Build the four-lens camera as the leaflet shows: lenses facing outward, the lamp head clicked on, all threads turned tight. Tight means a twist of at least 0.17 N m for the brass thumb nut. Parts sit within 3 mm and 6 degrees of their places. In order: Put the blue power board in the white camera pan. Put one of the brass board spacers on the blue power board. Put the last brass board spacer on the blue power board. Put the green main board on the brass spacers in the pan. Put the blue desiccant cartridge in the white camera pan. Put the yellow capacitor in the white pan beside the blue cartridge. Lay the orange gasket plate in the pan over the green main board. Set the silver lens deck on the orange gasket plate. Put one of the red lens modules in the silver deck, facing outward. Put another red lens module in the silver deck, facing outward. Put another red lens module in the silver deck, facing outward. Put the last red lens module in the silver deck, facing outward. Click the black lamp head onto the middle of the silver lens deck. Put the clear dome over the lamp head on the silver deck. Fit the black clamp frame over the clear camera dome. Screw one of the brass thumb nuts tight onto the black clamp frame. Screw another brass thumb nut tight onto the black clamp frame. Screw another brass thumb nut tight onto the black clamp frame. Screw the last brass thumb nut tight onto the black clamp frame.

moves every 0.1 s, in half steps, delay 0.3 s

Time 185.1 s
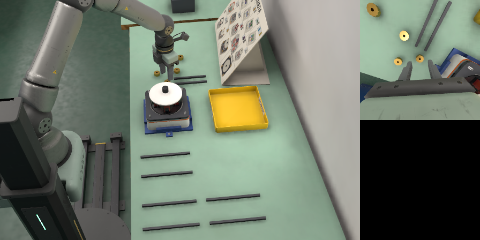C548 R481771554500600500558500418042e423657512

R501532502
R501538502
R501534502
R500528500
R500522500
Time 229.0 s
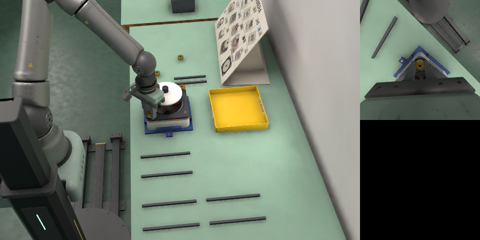C548 R468765495500600500422500562022e399650514

R500496500
hold
hold
R500496500500500500510
R500496500500500500508
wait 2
R500500500505492496500
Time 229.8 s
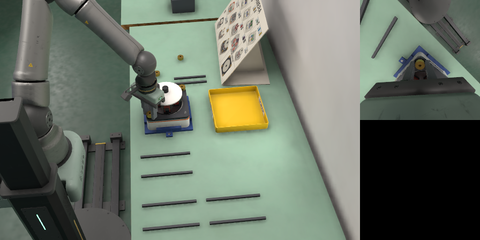C548 R468764495500600500422500562032e399650514

R500498500513476488500
R500498500514448485500
R500498500505414486500
R501498502498394487500
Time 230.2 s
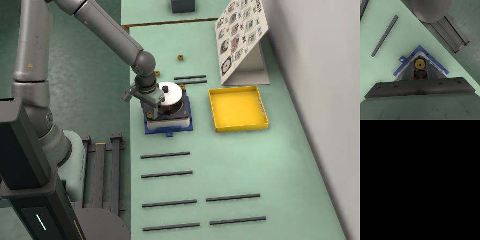C548 R468764495502600503419500558030e399648512

R500498500493388488500
R500500500492386489500
R500500500492386489500
R500500500492388489500
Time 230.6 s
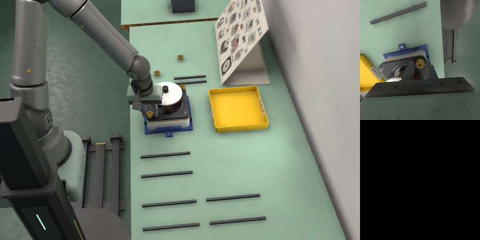C548 R468764495508599510400509496030e402640497

R500500503489388488500
R500500500489386488500
R500500500492386489500
R501500502492388489500
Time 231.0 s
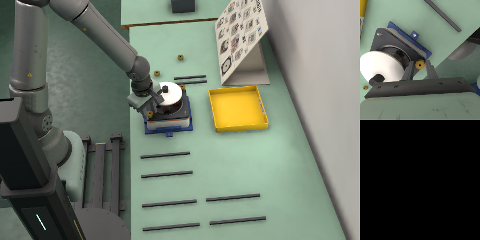C548 R468764496508599510440513421030e405636488

R500500500490388490500
R500500500490388490500
R500500500492388489500
R500500500492388489500
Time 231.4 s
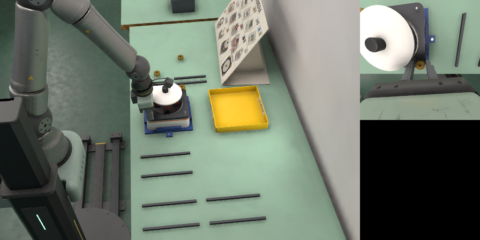C548 R468764495508599510523508403030e408635481

R500500500492388489500
R500500500492386489500
R499500498490388487500
R500500500490388487500
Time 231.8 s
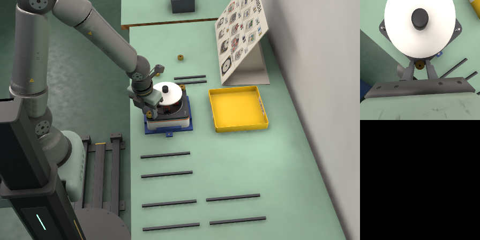C548 R468764496508599510589498454030e410634476

R500500500490388490500
R500500500490386490500
R500500503492386489500
R500500500490388490500
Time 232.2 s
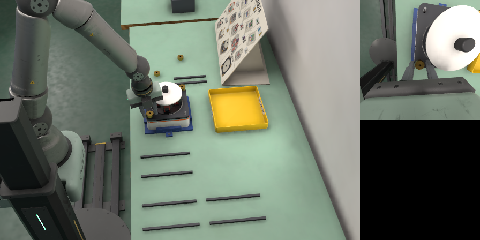C548 R468764495508599510592489538030e411633472

R500502500488386494500
R500502503486404501500
R500504500483438508500
R500504500486470508470
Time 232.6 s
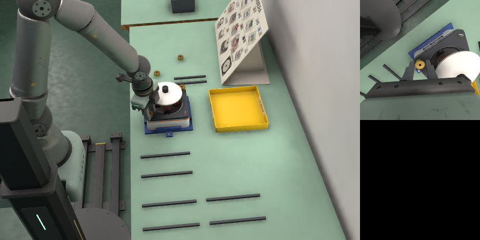C548 R468764495507599509530489595030e413633469

R500502500492490506500e506506515
hold
hold
R498500501500526500500
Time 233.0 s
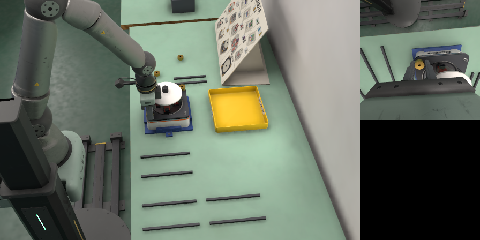C548 R468764495500600500489500599022e416635471

R498500501500570500500
R498500501500600500500
R500500503500612500500
R500500503500612500500
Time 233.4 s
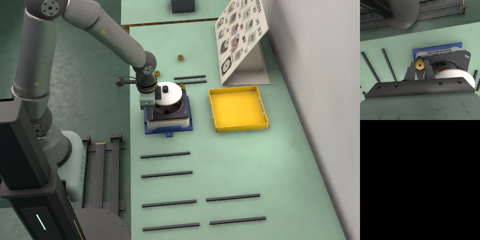C548 R468764495500600500504500600022e416635472

R500500503500612500500
R500500503500612500500
R500500503500612500500
R500500503500612500500
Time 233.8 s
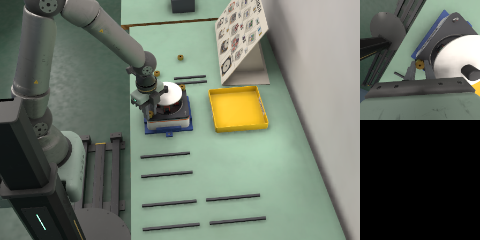C548 R468764495500600500576500565022e415635475

R502500503500614500500
R502500503500612500500
R502500503500612500500e489504531
R502500503500612500500
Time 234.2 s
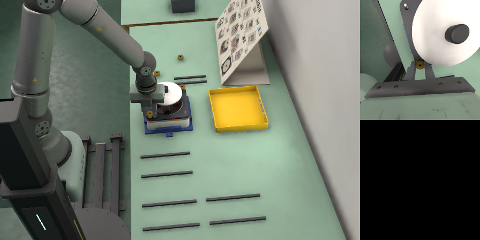C548 R468764495500600500599500486022e413636479

R502500503500614500500
R502500503500614500500
R502500503500612500500
R501500502500612500500
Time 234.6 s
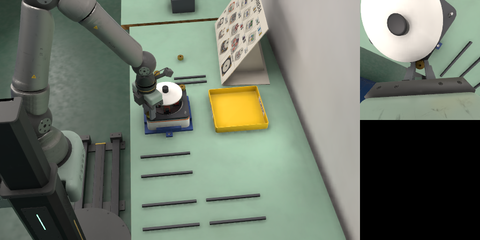C548 R468764495500600500555500417022e410636485

R501500502500612500500
R503500500500612500500
R503500500500612500500
R503498500500612500500
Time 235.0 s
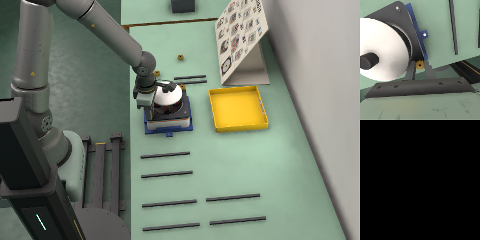C548 R468764495500600500474500403022e408638491

R503498500500612500500e481526554
R502498499500612500500
R500498500500612500500
R500498500500612500500
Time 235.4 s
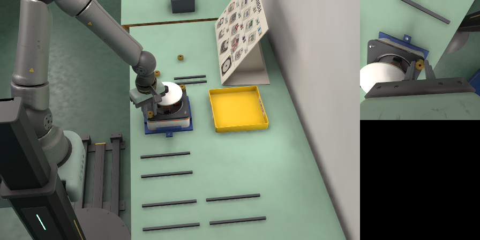C548 R468764495500600500410500455022e404641499

R500498500500610500500
R500498500500584500500
R500498500500540500500
hold
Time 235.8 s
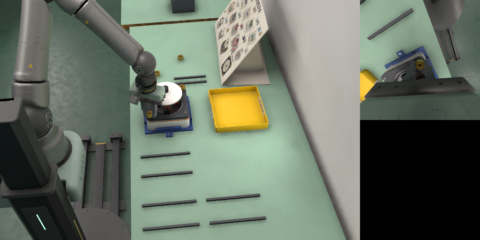C548 R468764495500600500408500538022e400648512

hold
R500498500500500500510
R500498500500500500508
R500498500500498500500
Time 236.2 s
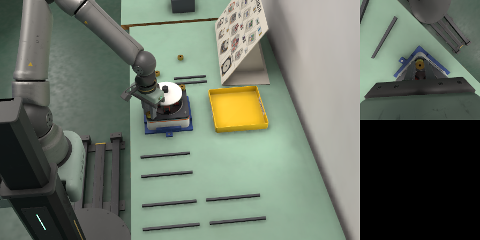C548 R468764495500600500422500563022e398652517

R502500499510484493500
R500498500516464485500
R499496498511434484500
R500498500500408487500
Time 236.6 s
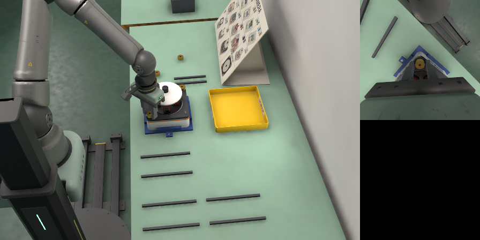C548 R468764496501600501421500561030e398652517

R501500502494398489500
R501500502492394489500
R500500500492394489500
R500500500492396489500
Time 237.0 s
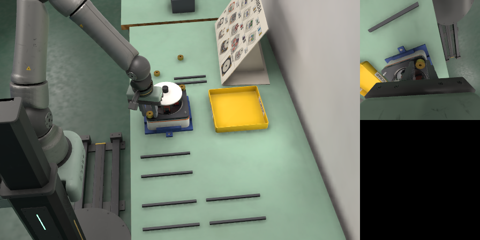C548 R468764495508599510401507510030e400642503

R498500501492396489500
R500500503490394490500
R500500500490396490500
R500500500491396492500e508494477
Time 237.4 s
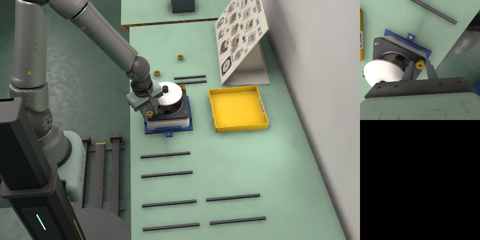C548 R468764495509599510425513435030e404638492

R500500503491394492500
R500500500492396489500
R500498497492396489500
R500500500490396490500
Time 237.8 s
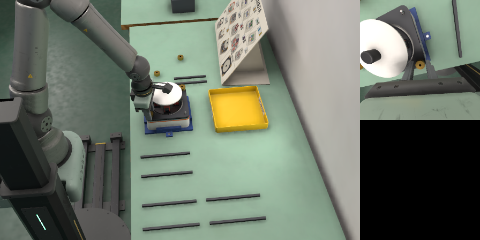C548 R468764496508599510496510401030e406636485

R501500502492396489500
R500500500493396490500
R499500498491396492500
R500500500490394490500
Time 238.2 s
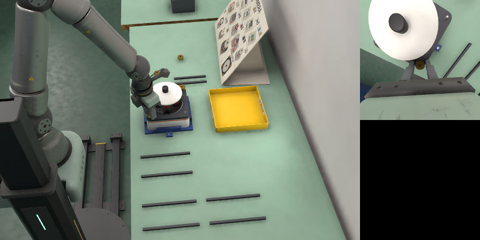C548 R468764496508599510569501428030e408635480

R500500500492396489500
R500500500493396490500
R500502500490396493500
R500502500486400498500
